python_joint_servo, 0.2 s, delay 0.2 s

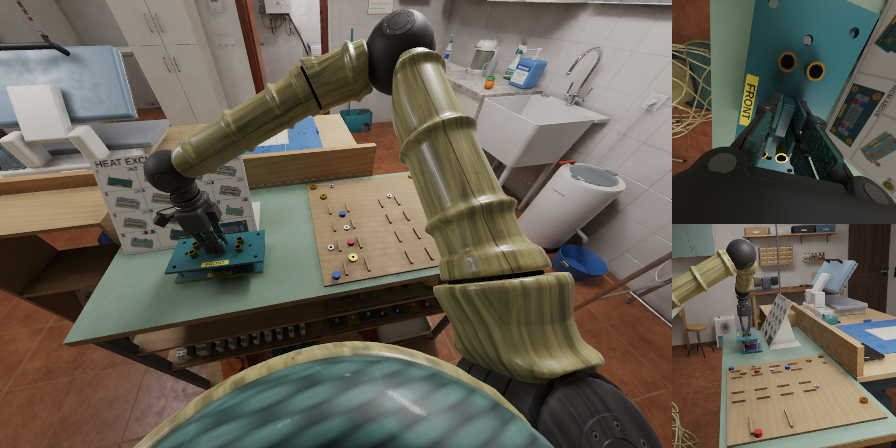R joints 118 10 66 106 -66 -67 5, 607 157 114, -1 -1 -100, 98 -18 -1, 16. Torso joints 607. Base. Head -19 46. Camera 127 -27 597, 66 -23 -72, -33 -94 0
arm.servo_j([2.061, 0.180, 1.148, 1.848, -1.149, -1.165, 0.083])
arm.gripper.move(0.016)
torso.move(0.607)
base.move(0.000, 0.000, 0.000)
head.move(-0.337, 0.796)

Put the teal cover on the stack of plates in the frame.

arm.servo_j([2.030, 0.147, 1.145, 1.775, -1.157, -1.171, 0.053])
arm.gripper.move(0.007)
